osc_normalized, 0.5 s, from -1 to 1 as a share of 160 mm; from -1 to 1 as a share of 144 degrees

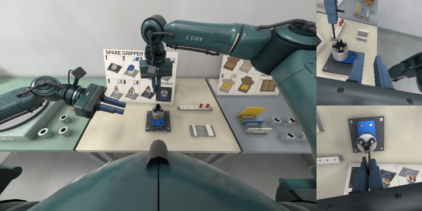R 457 9 1059, 0 -1 -100, -15 99 -1, 4. L 350 131 1062, -2 -92 -39, -100 2 0, 20. Base. Head 0 48. Camera 108 0 1345, 67 0 -74, 0 -100 0

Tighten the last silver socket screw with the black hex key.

[-0.032, 0.015, -0.002, 0.001, 0.002, 0.387, 1.00, 0.000, 0.000, 0.000, 0.000, 0.000, 0.000, 0.64, 0.000, 0.000, 0.000, 0.000, 0.000]
